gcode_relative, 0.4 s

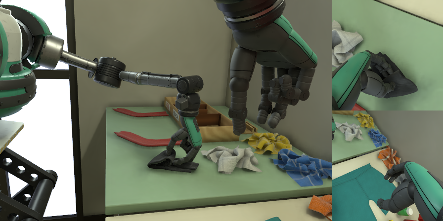R 504 -380 278, -1 1 -100, 89 45 0, 49, tips 15 15 125, 23 79 126, 6 79 126, -10 40 66, -22 39 59. L 505 25 37, -53 28 -80, -71 37 60, 17, tips 15 -30 125, 24 -62 125, 6 -63 125, -10 -40 66, -21 -39 59. Base. Camera 312 -685 377, 22 94 -26, 98 -21 4

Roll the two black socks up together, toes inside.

T2 G91 G1 X0.8 Y-1.3 Z0.7 A-6.0 B-11.4 C0.7 S21.4
T2 M100 (thumb) 0.1 2.7 -0.3
T2 M100 (index) 0.1 -1.5 0.0
T2 M100 (middle) 0.0 -2.0 0.0
